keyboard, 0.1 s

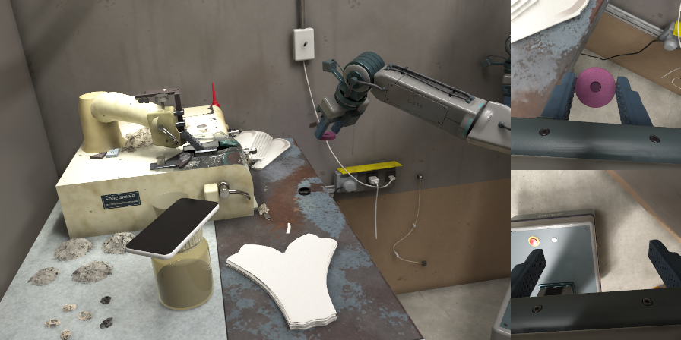R 775 471 1420, 0 100 0, 61 0 80, 110. L 150 381 1087, -31 79 53, 86 -1 50, 42. Camera 1212, -3 40 92, 100 8 0

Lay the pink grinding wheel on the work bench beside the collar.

L> a17 f2 s18 q1 x6
